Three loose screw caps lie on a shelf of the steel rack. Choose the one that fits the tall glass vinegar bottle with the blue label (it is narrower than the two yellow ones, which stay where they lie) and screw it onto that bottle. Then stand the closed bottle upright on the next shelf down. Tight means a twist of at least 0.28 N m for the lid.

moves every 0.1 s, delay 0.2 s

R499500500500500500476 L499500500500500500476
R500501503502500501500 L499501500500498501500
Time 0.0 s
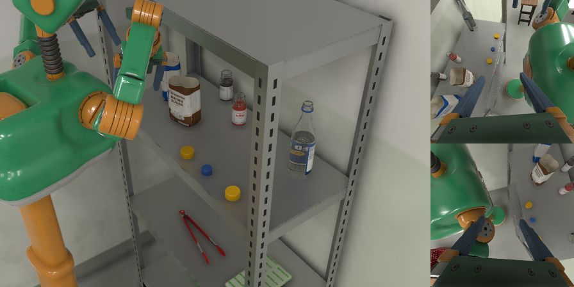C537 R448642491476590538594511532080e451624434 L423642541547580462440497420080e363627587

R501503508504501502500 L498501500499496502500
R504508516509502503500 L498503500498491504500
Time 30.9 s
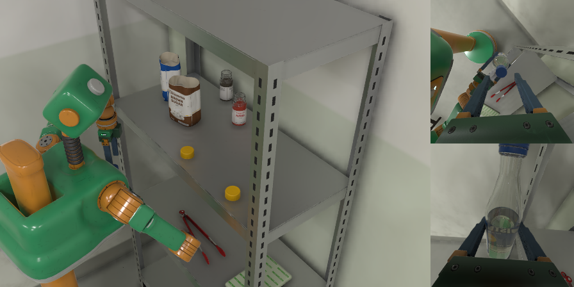C537 R406793563446532578582500557064e471764479 L409752559500600500510500599056e373707591

R518508511501505500500
R527510516500508500500
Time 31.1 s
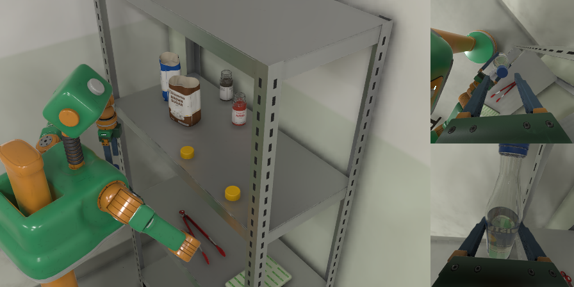C537 R407794564447532579583500555064e471764479 L409752559500600500510500599056e373707591

R535510523500511500500
R540507530500514500500
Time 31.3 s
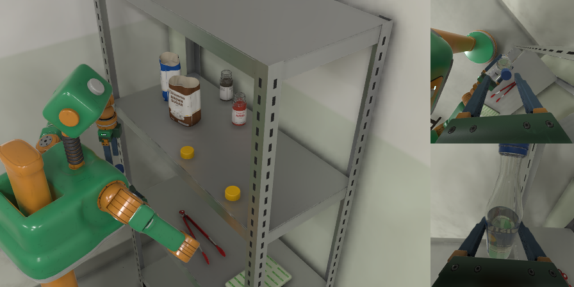C537 R413797568452532581586500551064e470765479 L409752559500600500510500599056e373707591

R542505532500516500500
R541506531500516500500
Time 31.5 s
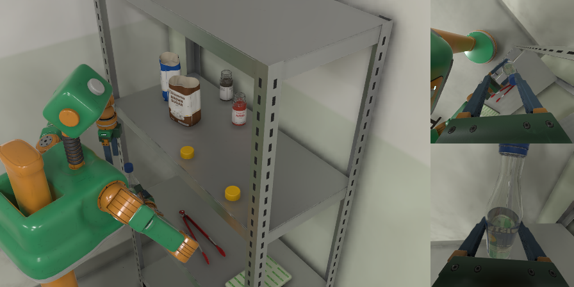C537 R421799575459532586590500543064e469766481 L409752559500600500510500599056e373707591

R536512526500514500500
R529519521500512499500
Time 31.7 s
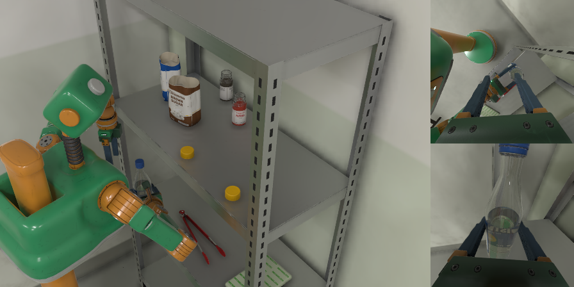C537 R430800582469532590595500532064e467767483 L409752559500600500510500599056e373707591

R517524511500507499500
R507527502500503500500
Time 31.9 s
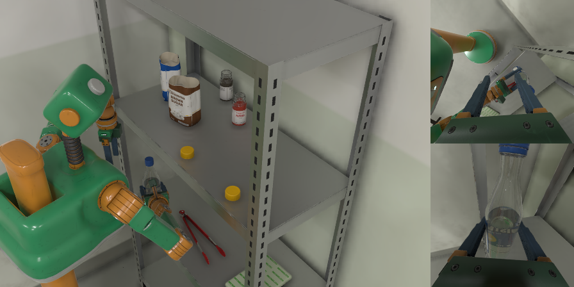C537 R436804587477531592597500524064e462769485 L409752559500600500510500599056e373706591

R501523498
R499516498
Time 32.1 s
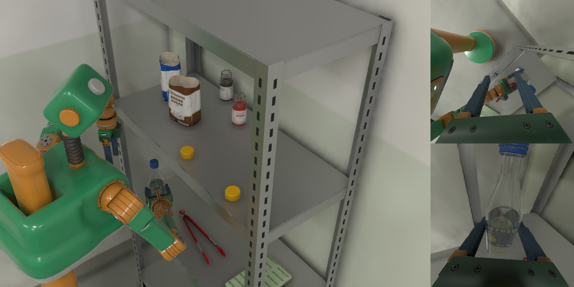C537 R438810588479531593598500522064e458772486 L409752559500600500510500599056e373706591

R500510499
R500508498
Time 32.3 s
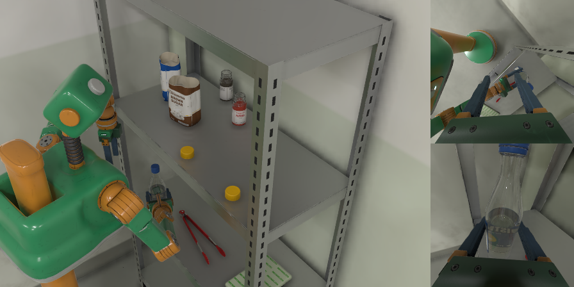C537 R438814588480531593598500521064e455773487 L409752559500600500510500599056e372706591

hold
R500504498
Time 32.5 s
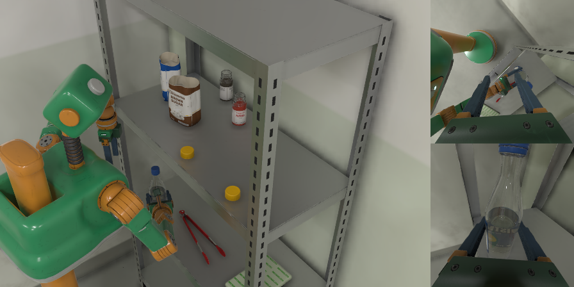C537 R438815588480530593598500522064e453773487 L409752559500600500510500599056e373706591

R500504499498500500500
hold
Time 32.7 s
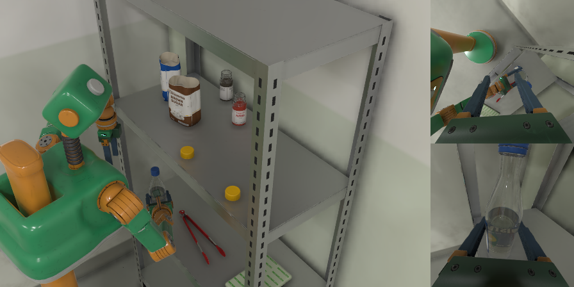C537 R438815588480530593598500521063e453773488 L409752559500600500510500599056e373707591

hold
R500502499499500500500
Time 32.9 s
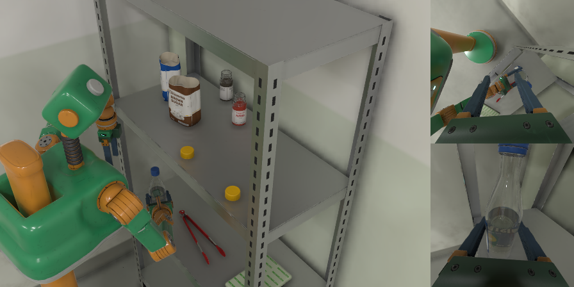C537 R438815588480531593598500521063e453773487 L409752559500600500510500599056e373707591

R499502499500500500517
R499501499
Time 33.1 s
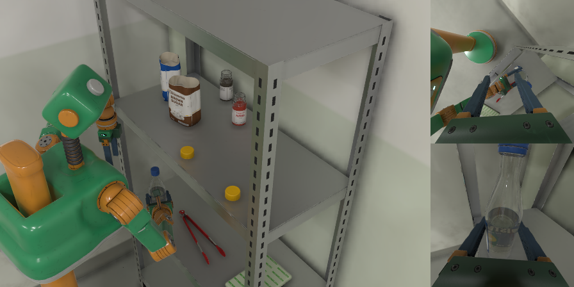C537 R438815588480531593598500521063e453773487 L409752559500600500510500599056e373707591

hold
L499500498
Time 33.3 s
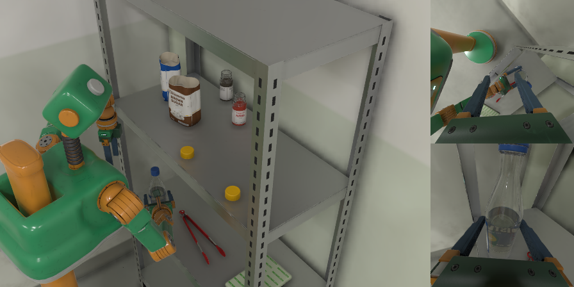C537 R437816588480531593598500521080e453774487 L409752559500600500510500599056e373707591

R500500498
R501500494
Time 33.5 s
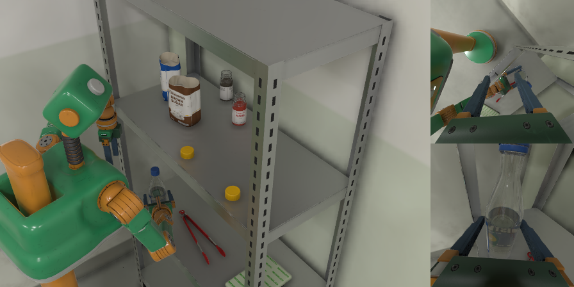C537 R437816588480531593598500522080e453773487 L409752559500600500510500599056e372707591

R502499489
R503498480499500500500
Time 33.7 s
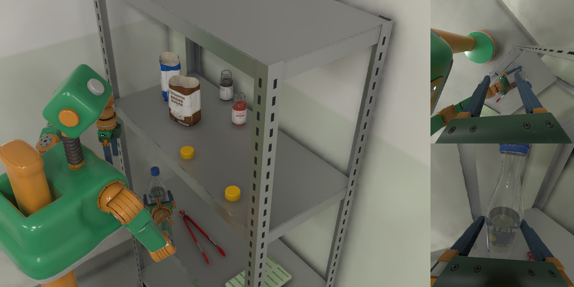C537 R438816587480531593598500521080e453774486 L409752559500600500510500599056e372707591

R505497472
R506493466
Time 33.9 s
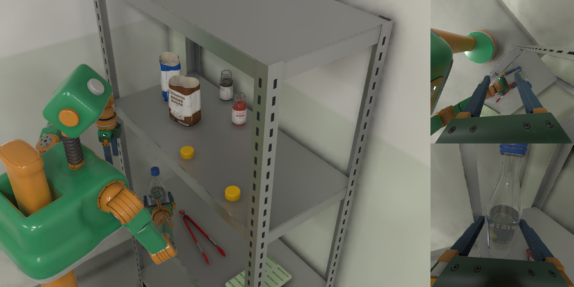C537 R438815583480531593598500521080e455773482 L409752559500600500510500599056e372707591

R507491463500500500500
R507489464
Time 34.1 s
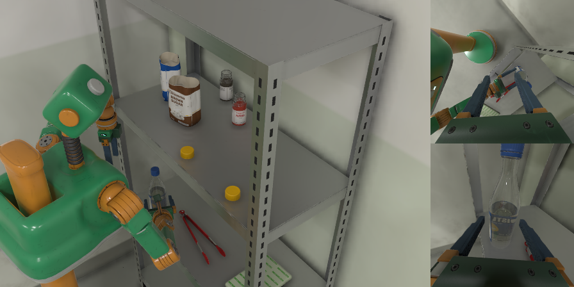C537 R440814576480532593598500521080e458773475 L409752559500600500510500599056e372707591

R506489469
R504492478
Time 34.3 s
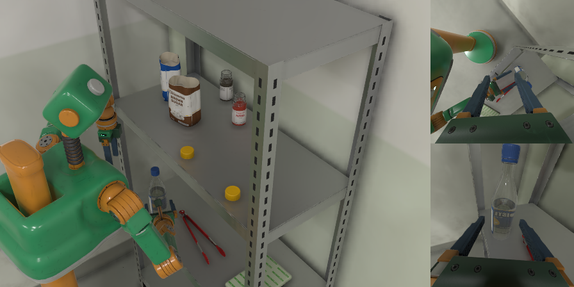C537 R442812568480532592598500521080e460771467 L409752559500600500510500599056e372707591

R502495487
R500497494
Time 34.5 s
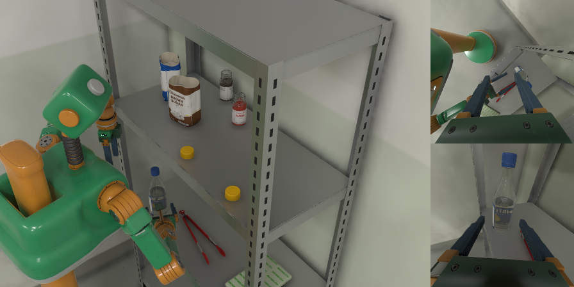C537 R443810563480532592598500521080e461769462 L409752559500600500510500599056e372707591

hold
hold
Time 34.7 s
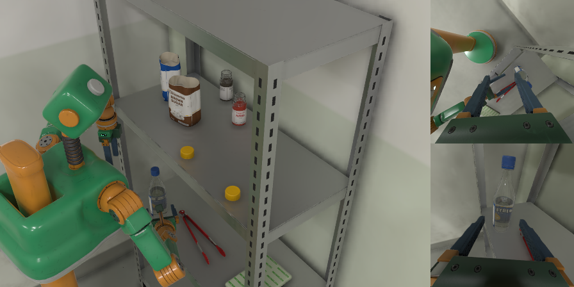C537 R443809562480532592598500521080e461768461 L409752559500600500510500599056e372707591

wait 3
R500501500
hold
R500500500
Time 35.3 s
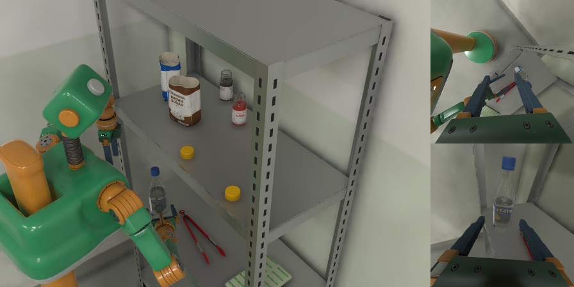C537 R443809562480532593598500521080e461768461 L409752559500600500510500599056e373707591

hold
hold
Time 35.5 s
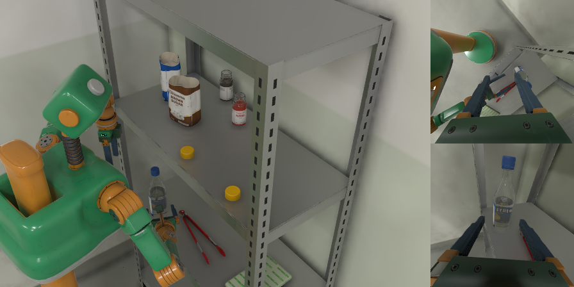C537 R443809562480532593598500521080e461768461 L409752559500600500510500599056e373707591

hold
hold
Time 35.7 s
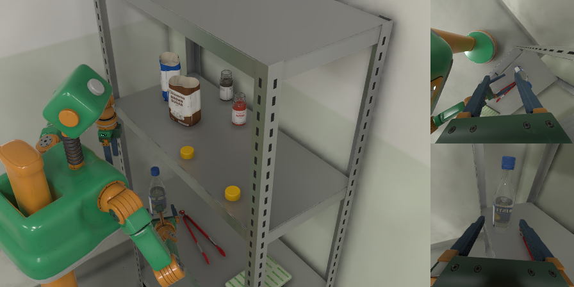C537 R443809562480532593598500521080e461768461 L409752559500600500510500599056e373707591

hold
hold
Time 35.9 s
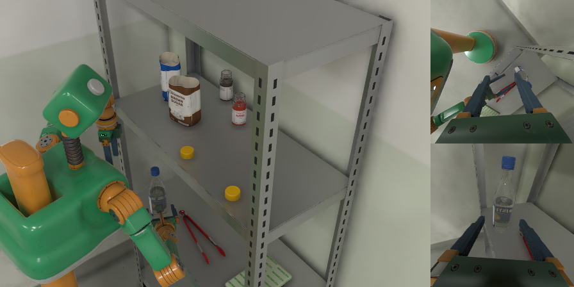C537 R443809562480532593598500521080e461768461 L409752559500600500510500599056e373707591

hold
hold
